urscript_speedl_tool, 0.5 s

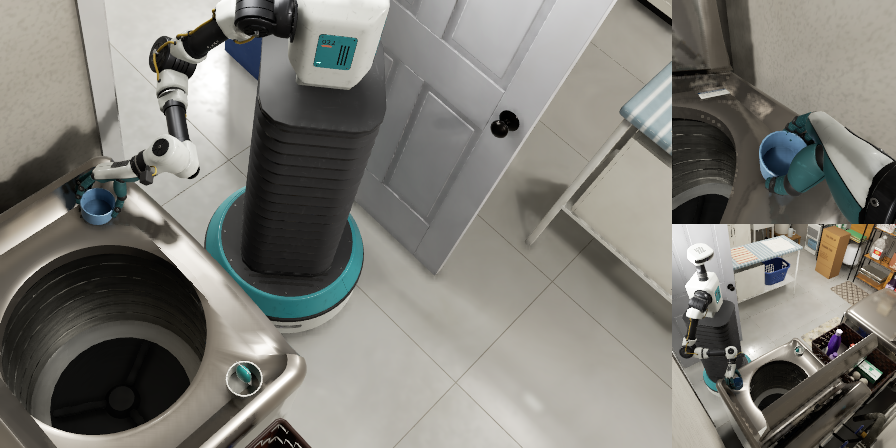R -299 1595 922, -31 83 -46, -94 -21 25, 69, tips 15 6 125, 21 90 125, 4 89 125, -13 84 122, -27 86 109. Camera 1641, 15 86 50, 99 -17 0

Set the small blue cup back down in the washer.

speedl(in_tool([-0.015, -0.003, 0.017, 0.00, 0.00, 0.00]), a=5)
rq_move(113)
set_thumb([0.000, 0.000, 0.000])
set_index([0.000, 0.000, 0.000])
set_middle([0.000, 0.000, 0.000])
set_ring([0.000, 0.000, 0.000])
set_little([0.000, 0.000, 0.000])
